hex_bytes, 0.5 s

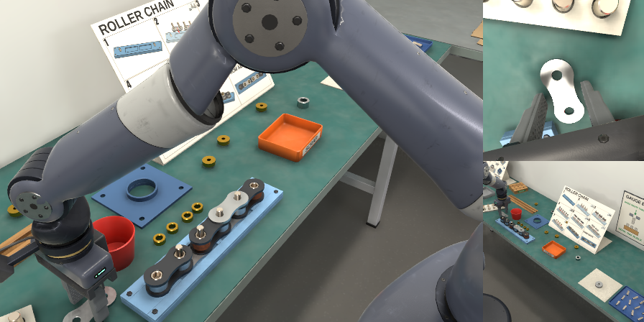R -223 575 415, 1 100 -1, -81 1 59, 44. Base. Camera 593, 0 61 80, 100 0 0

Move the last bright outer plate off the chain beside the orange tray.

5FF77A4F6800800800993800800800
